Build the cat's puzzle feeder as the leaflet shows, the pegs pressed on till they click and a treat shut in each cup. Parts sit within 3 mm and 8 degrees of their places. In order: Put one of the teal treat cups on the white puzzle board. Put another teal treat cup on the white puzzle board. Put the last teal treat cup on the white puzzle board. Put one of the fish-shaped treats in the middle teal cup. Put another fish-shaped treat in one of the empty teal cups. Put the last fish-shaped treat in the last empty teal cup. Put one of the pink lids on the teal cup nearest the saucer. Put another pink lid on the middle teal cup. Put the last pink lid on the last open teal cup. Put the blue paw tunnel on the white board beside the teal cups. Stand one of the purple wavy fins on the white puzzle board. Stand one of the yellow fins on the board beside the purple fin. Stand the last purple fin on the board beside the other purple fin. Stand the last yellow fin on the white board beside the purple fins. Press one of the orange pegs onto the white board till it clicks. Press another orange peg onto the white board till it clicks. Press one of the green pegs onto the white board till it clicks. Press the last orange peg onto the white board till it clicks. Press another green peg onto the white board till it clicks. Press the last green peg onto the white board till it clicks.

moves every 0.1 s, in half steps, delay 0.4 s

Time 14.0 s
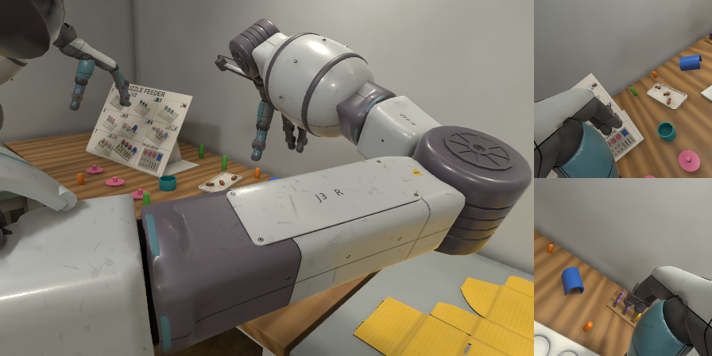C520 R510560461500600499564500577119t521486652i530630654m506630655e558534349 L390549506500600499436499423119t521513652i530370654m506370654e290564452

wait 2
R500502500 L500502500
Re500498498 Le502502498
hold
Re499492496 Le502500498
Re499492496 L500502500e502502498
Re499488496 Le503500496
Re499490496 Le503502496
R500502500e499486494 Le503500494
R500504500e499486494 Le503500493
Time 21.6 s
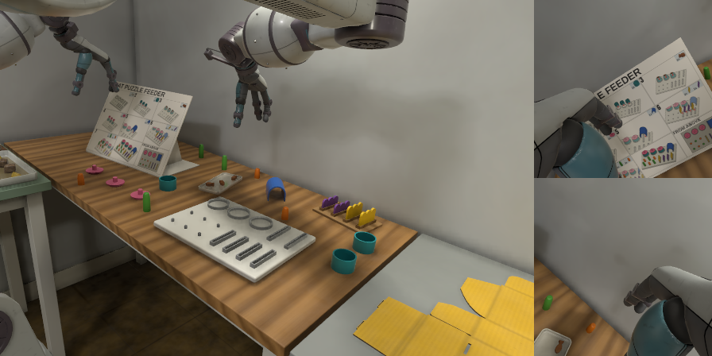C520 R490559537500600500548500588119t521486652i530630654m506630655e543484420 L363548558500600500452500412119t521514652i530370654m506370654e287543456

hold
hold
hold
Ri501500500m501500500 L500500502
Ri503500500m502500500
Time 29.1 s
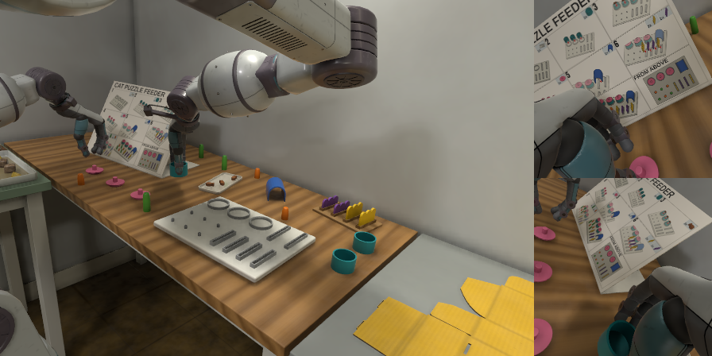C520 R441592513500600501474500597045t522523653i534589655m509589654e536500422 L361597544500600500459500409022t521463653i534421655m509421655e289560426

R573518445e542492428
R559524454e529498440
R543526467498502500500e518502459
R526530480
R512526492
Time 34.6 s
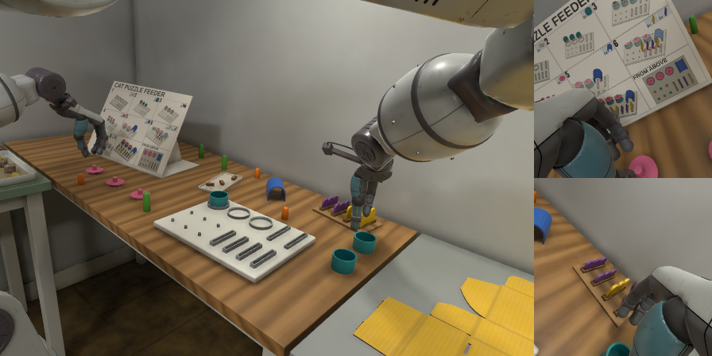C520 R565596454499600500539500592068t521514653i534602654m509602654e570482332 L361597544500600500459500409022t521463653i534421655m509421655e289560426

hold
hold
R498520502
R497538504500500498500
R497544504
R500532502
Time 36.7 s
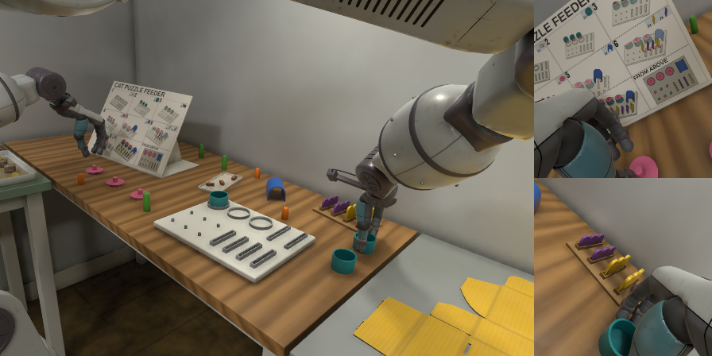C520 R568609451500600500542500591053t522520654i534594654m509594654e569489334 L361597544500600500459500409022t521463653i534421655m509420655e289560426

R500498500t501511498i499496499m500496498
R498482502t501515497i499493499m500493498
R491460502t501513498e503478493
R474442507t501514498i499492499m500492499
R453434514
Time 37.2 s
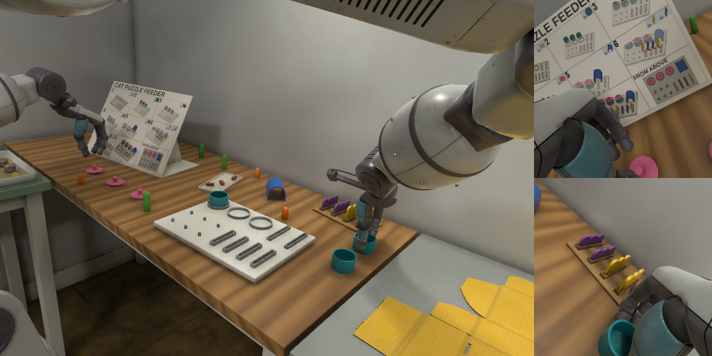C520 R568609451500600500542500591049t521522654i534591655m509591655e569489334 L361597544500600500459500409022t521463653i534421655m509420655e289560426

R429442523500498500500
R411458530
R402476533498498500500e503504541
R400484534e503508551
R398492534e501516559
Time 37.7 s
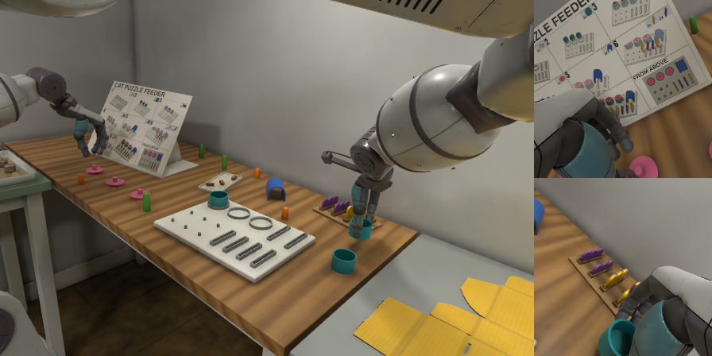C520 R563598453500600500542500591046t522524653i533590655m509590655e569484331 L361597544500600500459500409022t521463653i534421655m509420655e289561426

R394500533e498524563
R396498534500498500500e493526568
R396500534e491528572
R396506532e488532577
R396506534500498500500e485534581
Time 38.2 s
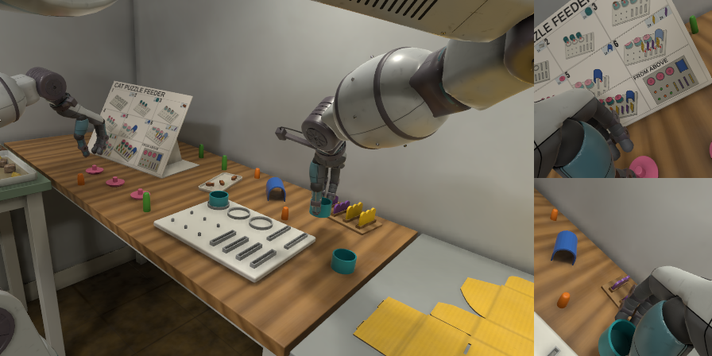C520 R537592461500600500541500591046t522524653i533590655m509590655e570486342 L361597544500600500459500409022t521463653i534421655m509420655e289561426

R400508534500498500500e481534582
R403516531e475538581
R418522525500498500500e473538568
R437528521e476534554
R459534511
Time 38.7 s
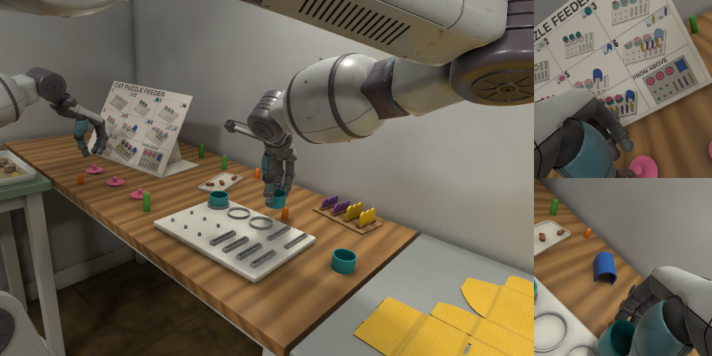C520 R510592470501600500540500592046t522524653i533590655m509590655e567494362 L361597544500600500459500409022t521463653i534421655m509420655e289560426

R480530507
R493516503
hold
hold
R500500500
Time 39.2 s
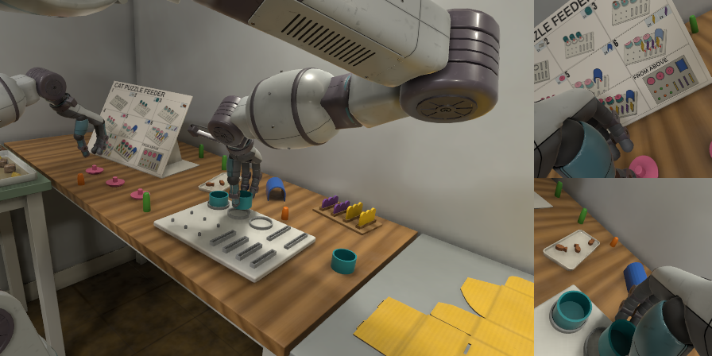C520 R490598476501600499539500592046t522524653i533590655m509590655e561504378 L361597544500600500459500409022t521463653i534421655m509420655e289561426

R500502500
R500506502
R497508504500500498500
R497510504
R500510502500500498500
R500512500
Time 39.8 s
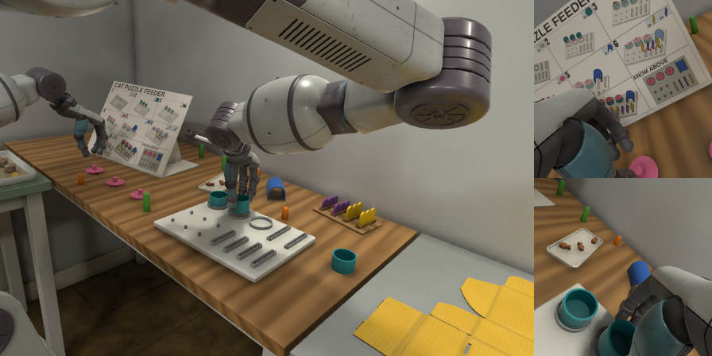C520 R489601476500600500539500592046t522524653i533590655m509590655e560506379 L361597544500600500459500409022t521463653i534421655m509420655e289560426

R500512500
R500512500
R500512500
R500508500
hold
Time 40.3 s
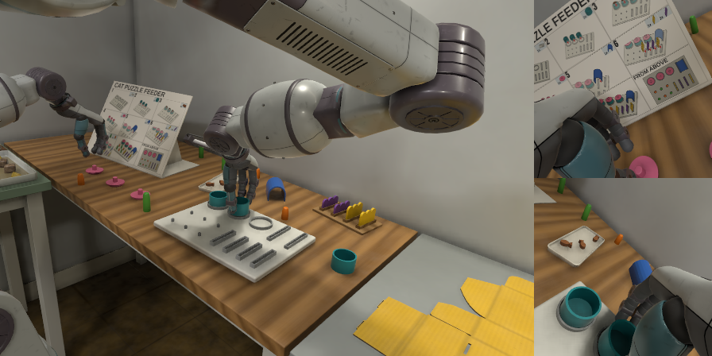C520 R489603477502600500539499592046t522524653i533590655m509590655e559508380 L361597544500600500459500409022t521463653i534421655m509420655e289561426

hold
hold
R500504500t500510498i500495499m499495498
R500502500t500503500i500499500m500498500
Rt500499500i500501500m500501500
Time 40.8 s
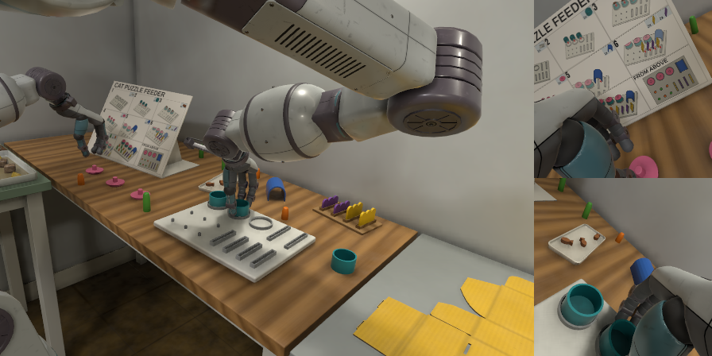C520 R489605477502600500539499592046t522524653i533590655m509590655e558509380 L361597544500600500459500409022t521463653i534421655m509420655e289560426

hold
Ri500501500m500501500
R500500500t500499500i500501500m500501500
R500494500t500497500i500504500m500504500e501490504
R500486498t500493500i500508500m500509500
R503470496t500491500i500510500m500511500
R512460490t500494500m500507500
R535450476t500498500
R557452456500502500500e532452435
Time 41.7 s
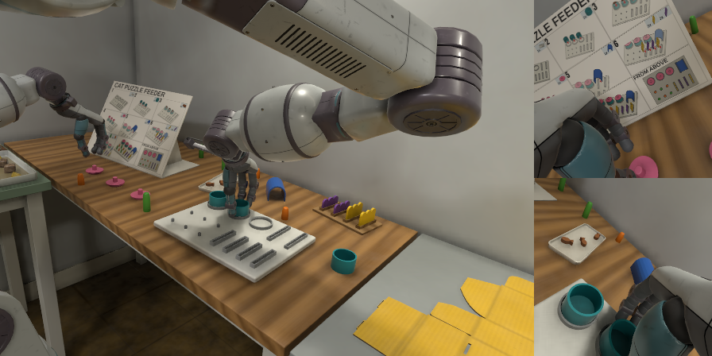C520 R489605477502600500539499592051t522521653i534592655m509593655e559508380 L361597544500600500459500409022t521463653i534421655m509420655e289561426

R574466441e535450413
R583480434500502502500e529458398
R590492431498504502500e522464390
R590498431e516466391
R590504431500504500500e510466392
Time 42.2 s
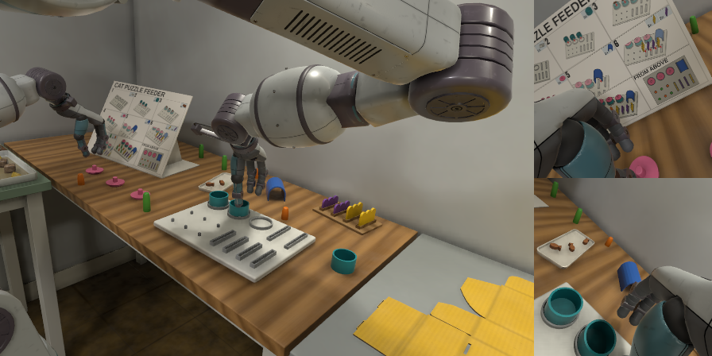C520 R495594472502600500539499592068t521514653i534602655m509602655e564500371 L361597544500600500459500409022t521463653i534421655m509420655e289560426

R590508429e503468395
R590506431500504502500e499468398
R590508431e494472403
R588514433500504500500e492472411
R585516435
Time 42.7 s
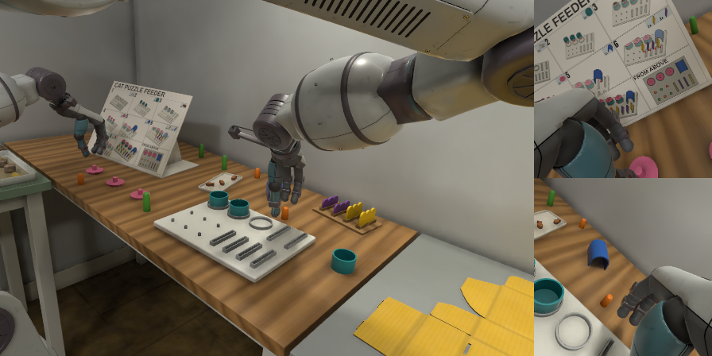C520 R519592454501600500542499591068t521514653i534602655m509602655e569490343 L361597544500600500459500409022t521463653i534421655m509420655e289560426

R576520443500502500500
R559526454500502502500
R540528471
R521528484500502500500
R509518494
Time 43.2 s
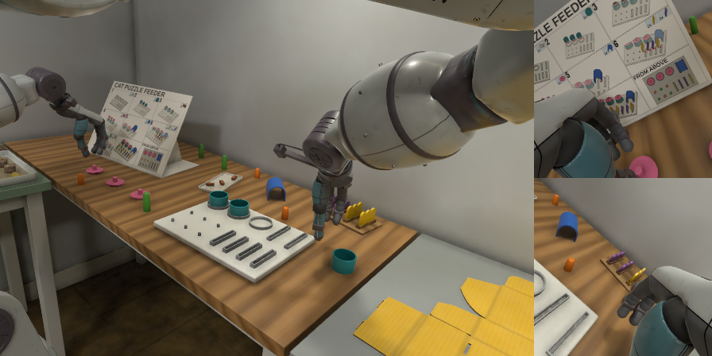C520 R542595436501600500544499590068t521514653i534602655m509602655e567483318 L361597544500600500459500409022t521463653i534421655m509420655e289561426

hold
hold
hold
R496518501
R495536505
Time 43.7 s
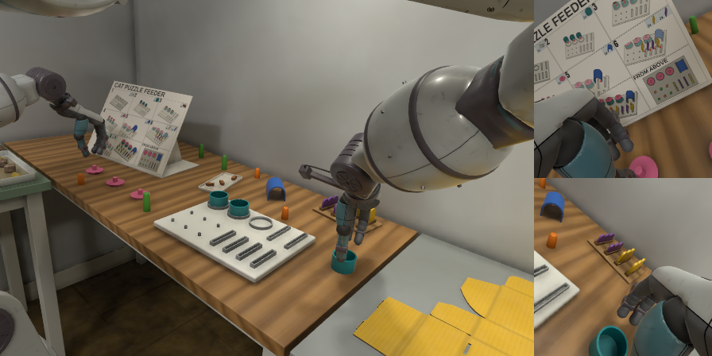C520 R552601428500600500546500589068t521514653i534602655m509602655e566482312 L361597544500600500459500409022t521463653i534421655m509420655e289560426

R495540503
R500530502
R500518500
hold
hold
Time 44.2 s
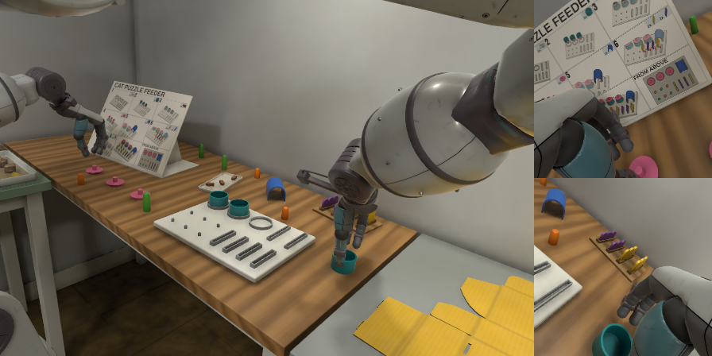C520 R551605428500600500546500589068t521514653i534602655m509602655e566484314 L361597544500600500459500409022t521463653i534421655m509420655e289560426

hold
R500502498t500503500i500498500m500498500
R500504498498500500500t500506500i500495500m500495500
Rm500495500
Rt500504500i500495500m500494500
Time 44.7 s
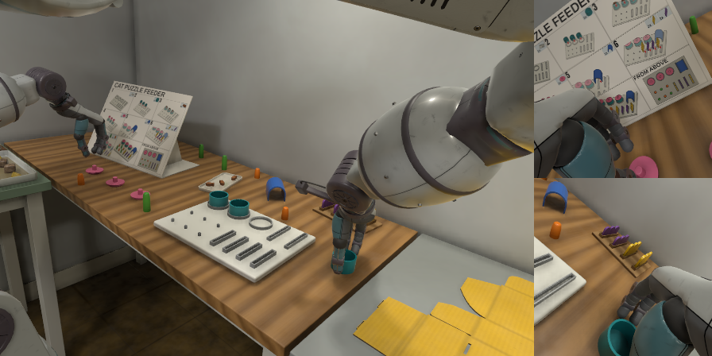C520 R551609429500600500546500589068t521514653i534602655m509602655e566486316 L361597544500600500459500409022t521463653i534421655m509420655e289560426

Rt500504500i500495500m500494500
Ri500495500m500494500
Rt500504500i500495500m500494500
Rt500504500i500495500m500494500
Rt500499500i500494500m500494500
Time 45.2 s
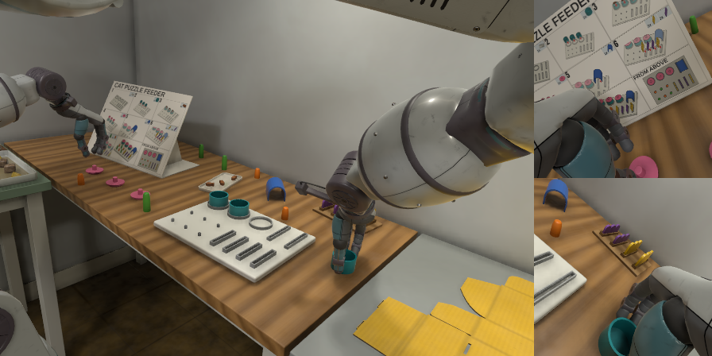C520 R551609429500600499546500589056t522520653i534596655m509596655e566486316 L361597544500600500459500409022t521463653i534421655m509420655e289560426

Rt500502500i500499500m500498499
R500498502t500509498i500498499m500497498
R498482502t501516498i499497499m500496498
R493460505t501516497i499494498m500494498e501480492
R479440516i499492499m500492498
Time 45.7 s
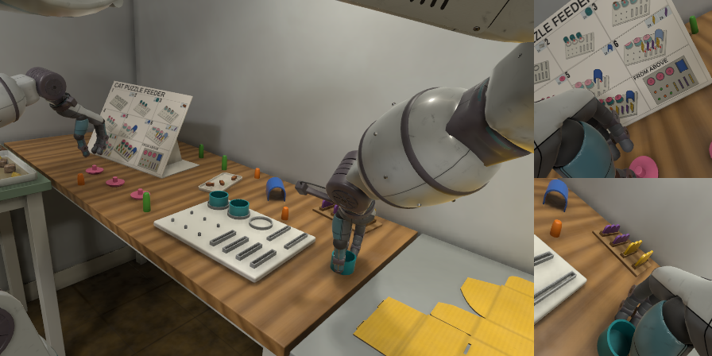C520 R551609429500600499546500589048t522521654i534589655m509589655e566486316 L361597544500600500459500409022t521463653i534421655m509420655e289560426

R460434531500502500500t501514498
R441442546
R426458557500502500500
R417474566500504500500e511520581
R414488567e511524596
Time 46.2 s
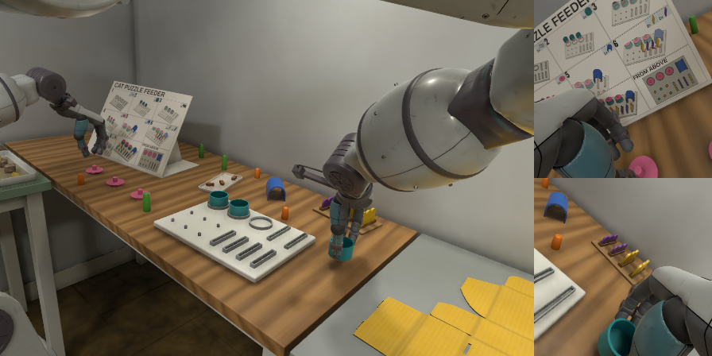C520 R548600431500600500546500589046t522524653i534590654m509589654e567483315 L361597544500600500459500409022t521463653i534421655m509420655e289561426

R414496567498502500500e505530603
R413506565498502500500e501538606
R415508565500504500500e494540607
R420516560e489542604
R433524553500502500500e484540588
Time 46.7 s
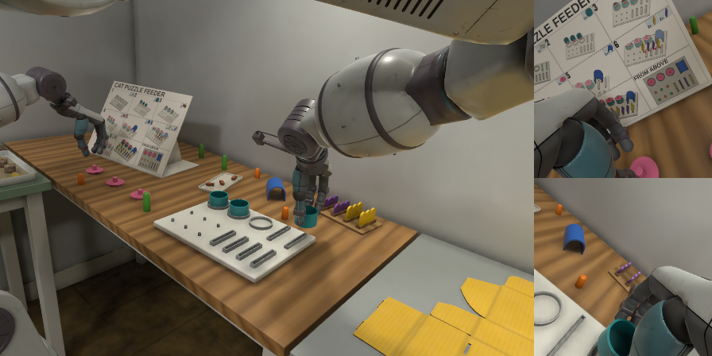C520 R528592447500600500548500588046t522523653i534590655m509589654e569486331 L361597544500600500459500409022t521463653i534421655m509420655e289560426

R448532541e481538570
R467534524e484530544
R484532509e489524524
R496518501e496512509
Re498504502
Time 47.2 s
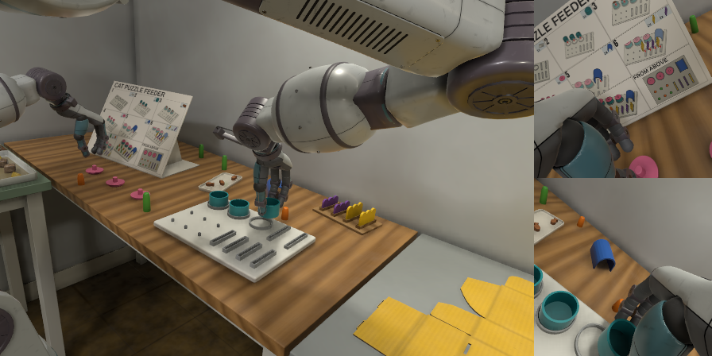C520 R507596463500600499551501586046t522523653i534590655m509589654e567497358 L361597544500600500459500409022t521463653i534421655m509420655e289561426

hold
R500500500
R498504500500502500500
hold
R500500500
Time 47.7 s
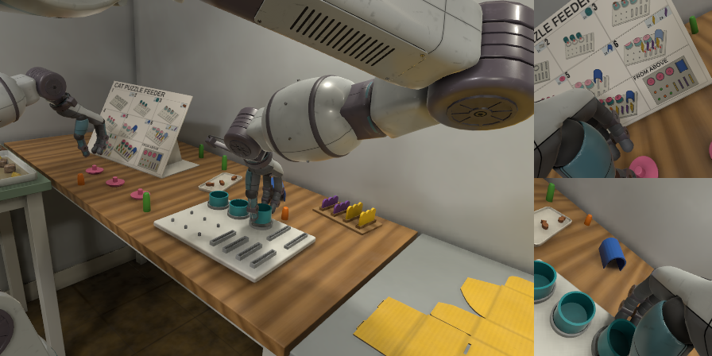C520 R504601465500600499551500586046t522523653i534590655m509589654e565502364 L361596544500600500459500409022t521463653i534421655m509420655e289561426

R502504500
R502510502
R500512502
R500510500
R500510500
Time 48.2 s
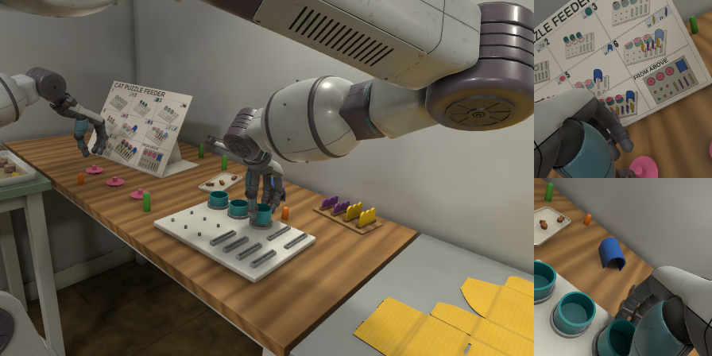C520 R504601465500600499551500586046t522523653i534590655m509589654e565502365 L361597544500600500459500409022t521463653i534421655m509420655e289560426

R500512500
R498514498
R498510498
R500500500
hold
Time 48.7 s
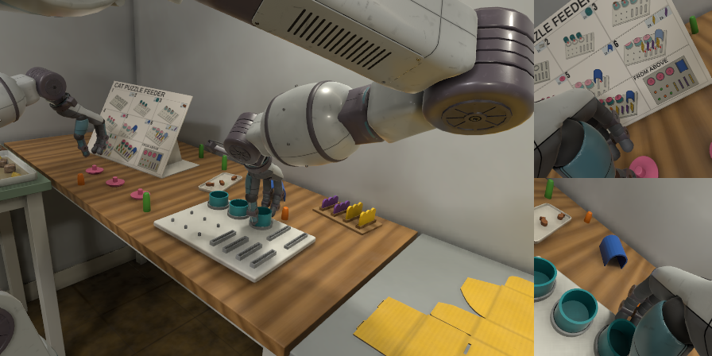C520 R504604465500600499551500586046t522523653i534590655m509589654e564504365 L361597544500600500459500409022t521463653i534421655m509420655e289560426

hold
hold
hold
hold
R498500500t501512499i499494499m500494499
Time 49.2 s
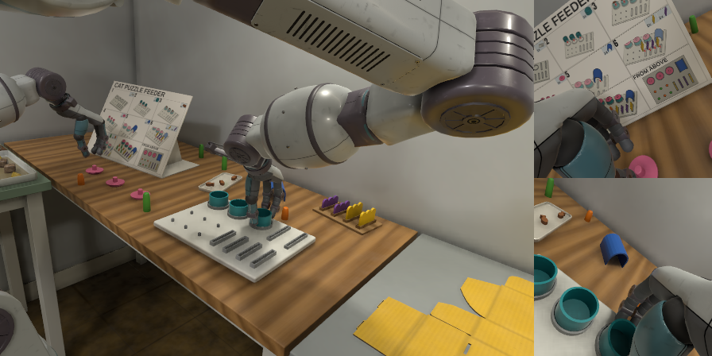C520 R504605465500600499551500586046t521523653i534590655m509589654e564504365 L361597544500600500459500409022t521463653i534421655m509420655e289561426

Rt500504500i500498500m500498500
Rt500499500i500501500m500500499
Rm500500499
Rt500499500i500501500m500501500
R500498500t500499500
R500492500t500497500i500502500m500502500
R500486500t500494500i500507500m500508500
R500470500t500492500i500510500m500511500
R498456502t500495500i500507500m500508500
R492446511e506474509
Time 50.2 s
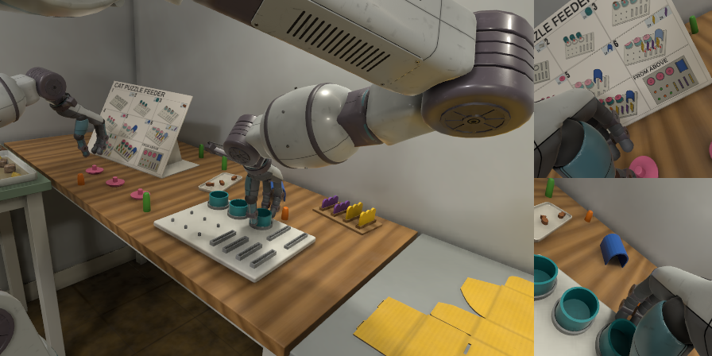C520 R504605465500600499551500586050t521521653i534592655m509592655e564504365 L361597544500600500459500409022t521463653i534421655m509420655e289560426

R486446520
R483456525498500502500
R486472522
R492488513
hold
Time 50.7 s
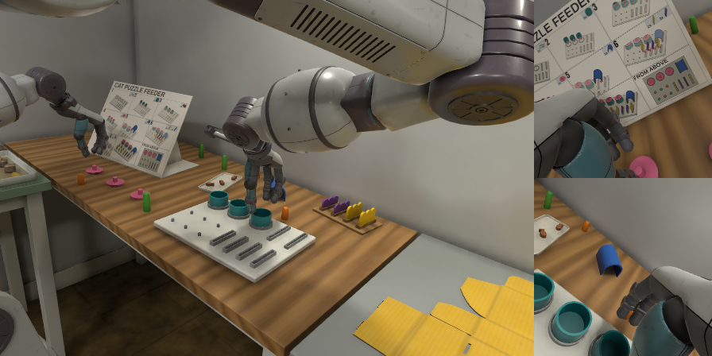C520 R503594467500600500551500586066t521515653i534601655m509602655e565500365 L361597544500600500459500409022t521463653i534421655m509420655e289560426

hold
hold
R488502520500492500500t501504500i500498500m500498500
R472504544502484500500t501508500i500495500m500494500e490500541
R455504565502476500500t500510500i500492500m500491500e482500562
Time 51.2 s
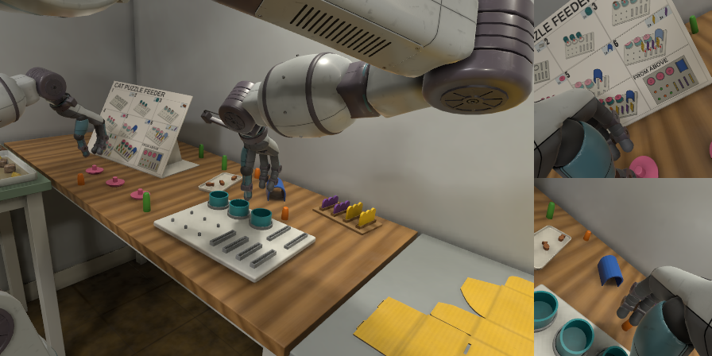C520 R500589470500600499551501586066t521515653i534601655m509602655e565498369 L361597544500600500459500409022t521463653i534421655m509420655e289561426

R447506580500470498500t500511500i500490500m500489500e477502571
R441506589502466500500t500510500i500489500m500489500e473502578
R438508590502464500500t500509500i500489500m500489500e471500580
R438508592502464500500t500509500i500493500m500494500e467498581
R438504594504464501500t500503500i500494500m500494500e463492581
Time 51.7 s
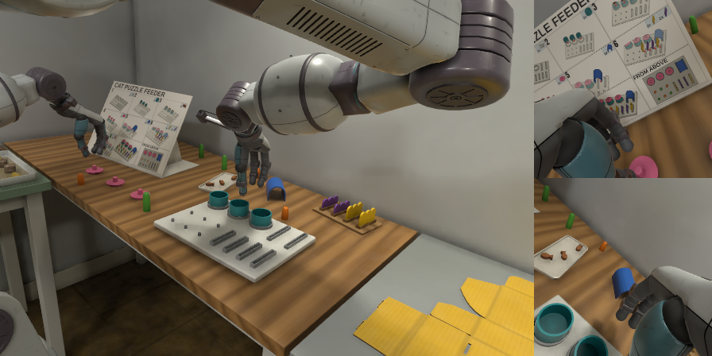C520 R494590480500600499539501592052t521523653i534595655m509595655e563499377 L361597544500600500459500409022t521463653i534421655m509420655e289561426

R438510592504462501500t500504500i500496500m500496500e459494580
R438516592504462501500t500501499i499497499m500498499e454496581
R438520590504464503500t500507499i499495499m500496499e448496580
R443528585502466502500t500502500i500499500m500499500e443496575
R455540569502470502500t500503500i500498500m500498500e447502563
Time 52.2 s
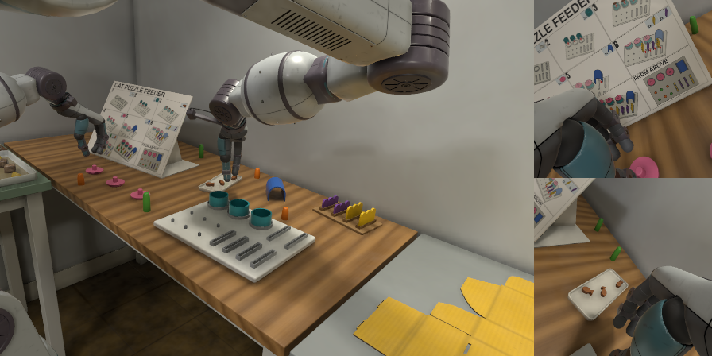C520 R477592505501600500507500600027t521534653i534582655m509582655e554498399 L361597544500600500459500409022t521463653i534421655m509420655e289560426

R466548551504474503500t500498500i500501500m500501500e456510549
R481546527504484501500i500501500
R494534513502492500500
R499520504
hold
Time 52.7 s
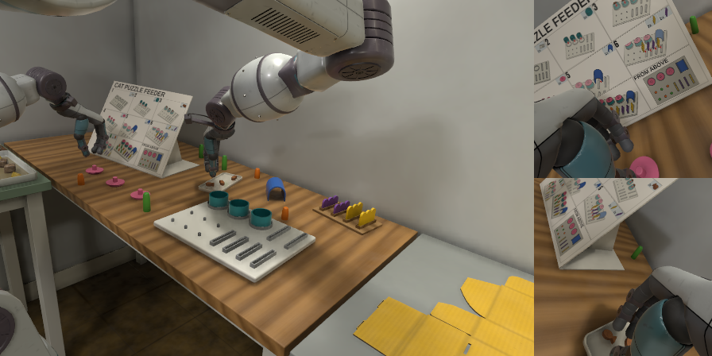C520 R463600526500600501476499597019t522538653i533578655m509579654e539496421 L361597544500600500459500409022t521463653i534421655m509420655e289560426

hold
hold
R498502498500506500500
R498502498497518495500
R496502497495528493500
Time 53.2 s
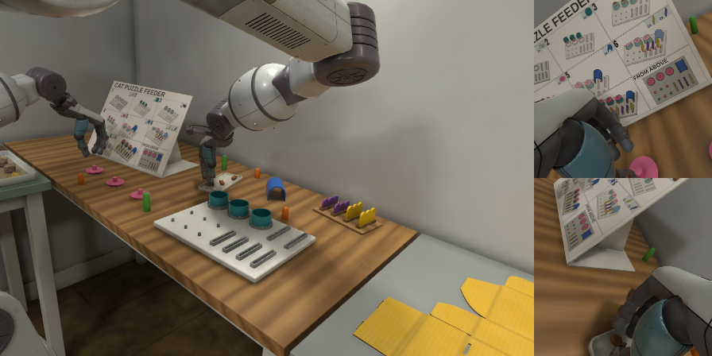C520 R461607529500600502470498595022t521537653i533579655m509579654e535499425 L361597544500600500459500409022t521463653i534421655m509420655e289561426

R494498499495532493500
R494500499495534493500e482518509
R496500501495534493500
R496502499495532493500
R496504499495532493500
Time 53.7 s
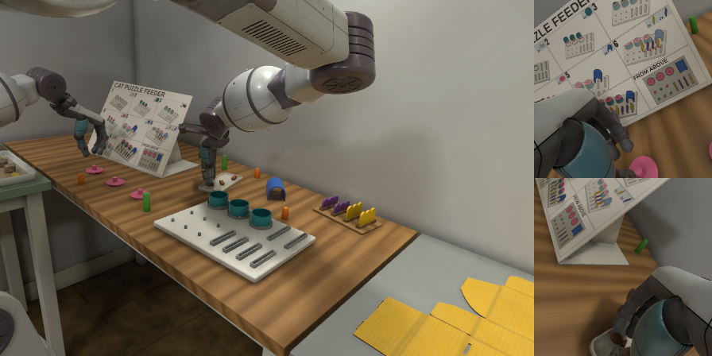C520 R460607529502600499484501599022t521537653i533579655m509579654e534503425 L361597544500600500459500409022t521463653i534421655m509420655e289561426

R496502499496532491500
R496502499496532491500e467506524
R496506499495526493500
R498508502
R498512500
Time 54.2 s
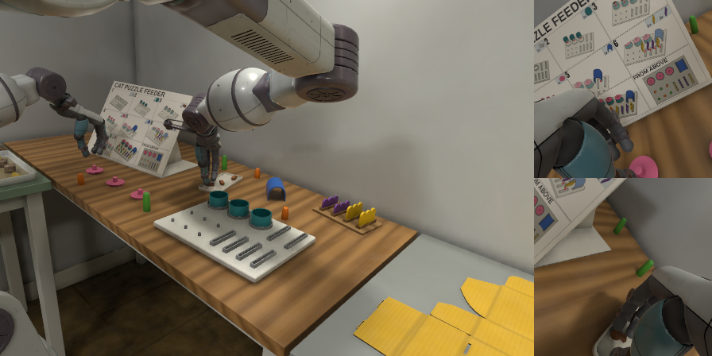C520 R460607528507600494515505599022t521537653i533579655m509579654e528508427 L361597544500600500459500409022t521463653i534421655m509420655e289560426

R500500500500500500500
hold
R502500500
hold
Ri500501500
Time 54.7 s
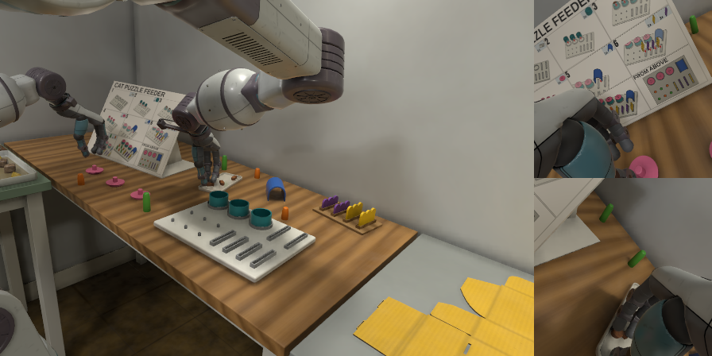C520 R459608528509599490529507595022t521537653i533578654m509579654e523509431 L361597544500600500459500409022t521463653i534421655m509420655e289560426

hold
hold
R503500496500500498500
R508500491i501501501
R512500488
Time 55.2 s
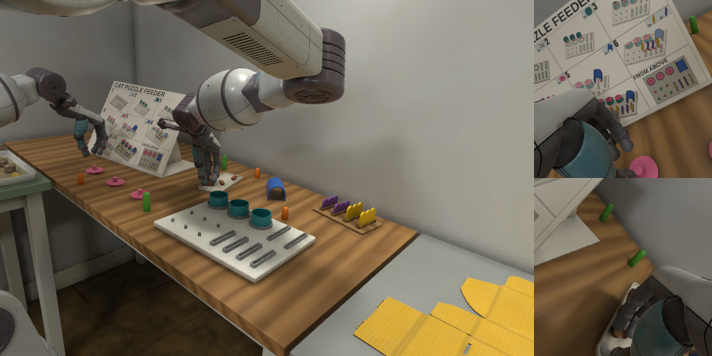C520 R459608528509599490529507595022t521537653i533579654m509579654e523509431 L361597544500600500459500409022t521463653i534421655m509420655e289560426

R513500486
R510498488503500505500
R507496493511500508500
R505494505516502511500i499499499
R506496513516502511500
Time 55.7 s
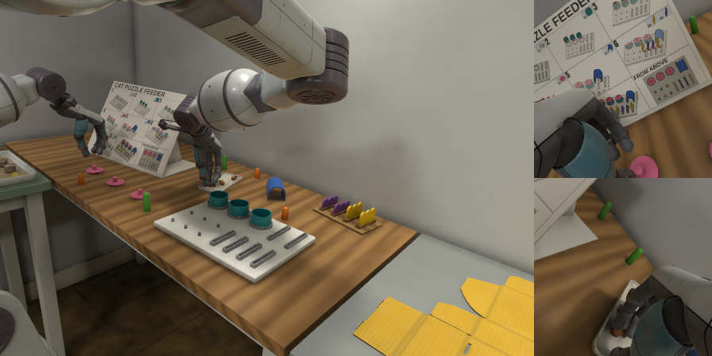C520 R461608526510599490529506595023t521537653i534580655m509579654e525509430 L361597544500600500459500409022t521463653i534421655m509420655e289560426

R504498513511500508500
hold
R502500502502500500500
hold
R500500500
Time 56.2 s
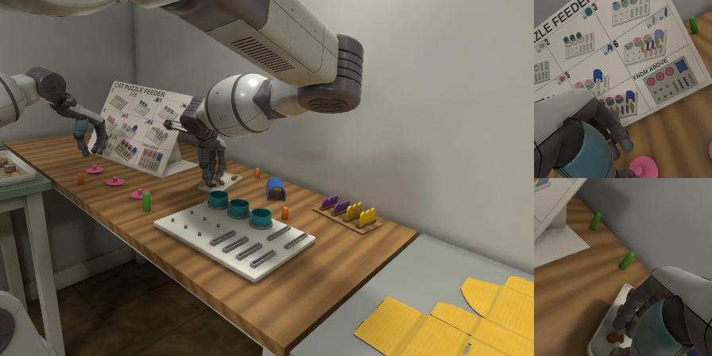C520 R462607527502600501530499595022t521537653i533579654m509579654e530512424 L361597544500600500459500409022t521463653i534421655m509420655e289560426

R498502502500492500500e502490502
R497506506500482500500e506488501
R499508506500480502500
R499512504500484502500
R501510504502488500500
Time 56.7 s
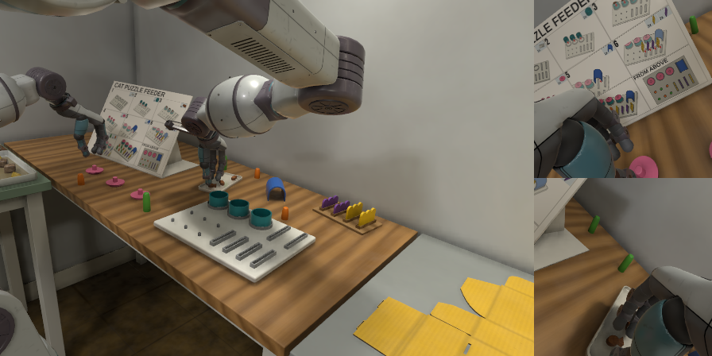C520 R463607528501600502529498596022t521537653i533579654m509579654e530512423 L361597544500600500459500409022t521463653i534421655m509420655e289560426

R500512502500490500500
R498514500500492502500
R498512500
R500512500
R502510500
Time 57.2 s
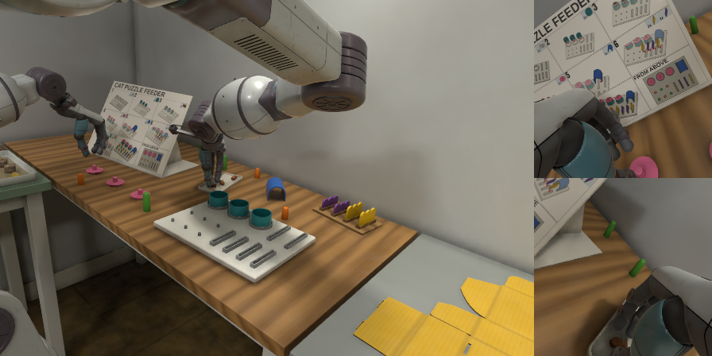C520 R462609529501600503514497599022t521537653i533579654m509579654e531511423 L361597544500600500459500409022t521463653i534421655m509420655e289560426

R500500500
Rt500500501
hold
R502500500
hold
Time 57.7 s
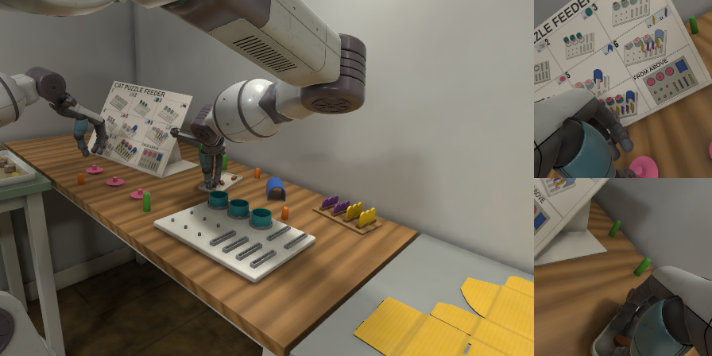C520 R462611529500600502512498599022t522537653i533579654m509579654e531512422 L361597544500600500459500409022t521463653i534421655m509420655e289560426

hold
R504502501t500504499i500498500m500498500
R506502499500500498500t500506499i500496500m500496500
Rt499505500m500496500
Rt499503500i500496500m500496500
Rt499503500i500496500m500496500
Rt500504500i500496500m500496500
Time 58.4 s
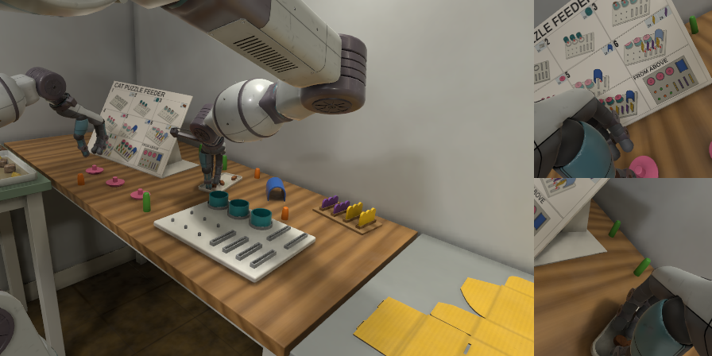C520 R462611529500600502512498599021t522537653i533579654m509579654e531512422 L361597544500600500459500409022t521463653i534421655m509420655e289560426

Rt500504500i500496500m500495500
Rt500499500i500501500m500495500
Rt500502499i500499500m500500499
Rt500506498i500498499m500500499
Rt501511497i499495498m500499498
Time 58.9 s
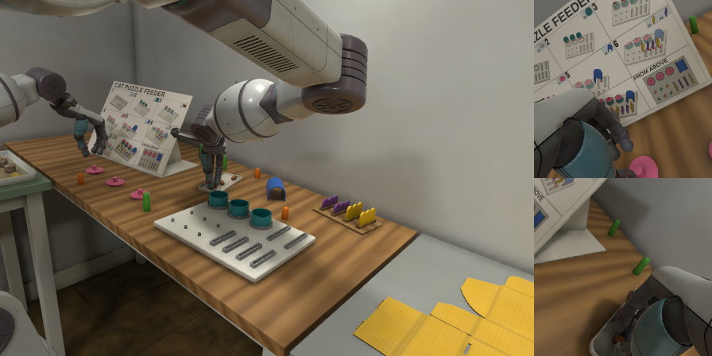C520 R463611529501600502512498599010t521543653i533573654m509573654e531512422 L361597544500600500459500409022t521463653i534421655m509420655e289560426

Rm500497498
R500498500i499496499
R500480500t501508498
R500460500500502500500
R504438491500504500500m499497499e521464498
